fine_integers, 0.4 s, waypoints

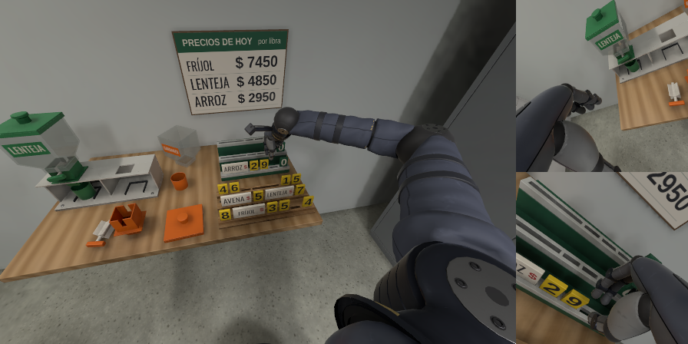R 615 -390 914, 3 -2 -100, 94 -34 4, 17, tips 15 31 124, 24 63 126, 7 62 126, -10 40 65, -21 39 60. L 498 354 1146, 0 0 -100, -100 0 0, 96, tips 15 12 123, 21 -106 124, 4 -106 125, -13 -107 122, -28 -104 102. Base. Head -31 41. Camera 123 -43 1344, 65 -39 -65, -51 -86 0
61525,-39045,91450,25422,17791,180,1685,1513,3094,12446,2393,6307,12573,655,6249,12564,-988,4027,6504,-2104,3888,5954,49837,35431,114597,22209,-22199,-1,9600,1501,1196,12309,2111,-10564,12424,397,-10617,12530,-1256,-10692,12153,-2815,-10435,10223,0,0,0,-5373,7132

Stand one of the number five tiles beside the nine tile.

52243,-43908,90268,25613,18179,-60,1689,1511,3102,12446,2391,6312,12572,657,6239,12566,-989,4026,6629,-2062,3897,5990,49783,35398,114599,22218,-22208,4,9600,1500,1196,12309,2112,-10563,12425,397,-10617,12531,-1257,-10692,12153,-2816,-10435,10223,11,0,0,-5367,7130
